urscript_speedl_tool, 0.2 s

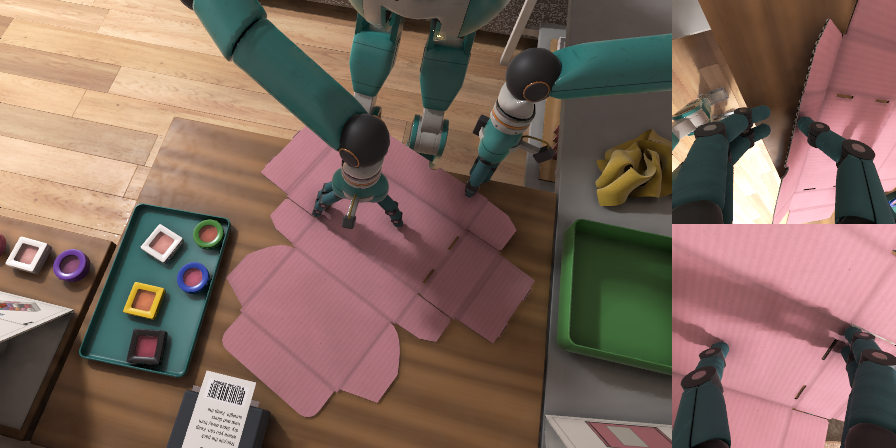R 32 800 362, 0 100 -1, -98 0 21, 126, tips 0 -72 147, 12 74 147, -12 74 147. L 241 769 409, -10 98 -18, -52 -21 -83, 30, tips 0 24 145, 12 -23 146, -12 -23 147. Base. Camera 817, -1 92 39, 100 1 0

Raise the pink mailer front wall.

speedl(in_tool([-0.023, 0.000, 0.001, 0.01, 0.01, -0.21]), a=5) # right
rq_move(0) # right
set_thumb([0.000, -0.005, -0.005]) # right
set_index([0.000, 0.009, -0.008]) # right
set_middle([0.000, 0.000, 0.000]) # right
speedl(in_tool([0.004, -0.017, -0.005, 0.00, 0.00, 0.00]), a=5) # left
rq_move(196) # left
set_thumb([0.000, 0.000, 0.000]) # left
set_index([0.000, 0.000, 0.000]) # left
set_middle([0.000, 0.000, 0.000]) # left
set_base([0.000, 0.000, 0.00])
